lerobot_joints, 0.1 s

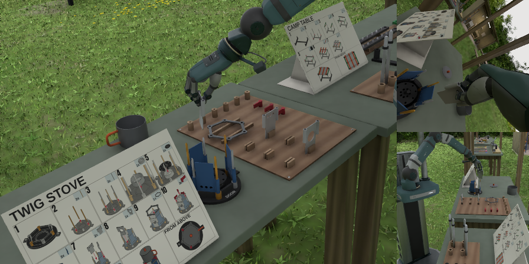R joints -90 37 87 9 -23, 61 698 228, 24 21 -95, -31 94 13, 0, tips 15 40 124, 21 53 125, 4 52 125. Torso joints 655. Base. Camera -1012 604 737, 87 9 -49, 5 -99 -10
{"j1.pos": -89.8, "j2.pos": 37.1, "j3.pos": 86.5, "j4.pos": 9.0, "j5.pos": -23.2, "grip.pos": 0, "thumb_x.pos": 14.8, "thumb_y.pos": 40.4, "thumb_z.pos": 124.4, "index_x.pos": 21.4, "index_y.pos": 53.2, "index_z.pos": 124.8, "middle_x.pos": 3.8, "middle_y.pos": 52.2, "middle_z.pos": 125.4, "t1.pos": 654.9, "forward.pos": 0.0, "left.pos": 0.0, "turn_left.pos": 0.0}

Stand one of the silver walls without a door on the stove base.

{"j1.pos": -89.7, "j2.pos": 37.2, "j3.pos": 86.4, "j4.pos": 9.0, "j5.pos": -23.3, "grip.pos": 0, "thumb_x.pos": 14.9, "thumb_y.pos": 50.9, "thumb_z.pos": 120.7, "index_x.pos": 20.8, "index_y.pos": 47.0, "index_z.pos": 122.4, "middle_x.pos": 4.4, "middle_y.pos": 48.1, "middle_z.pos": 123.7, "t1.pos": 654.9, "forward.pos": 0.5, "left.pos": 0.0, "turn_left.pos": 1.1}
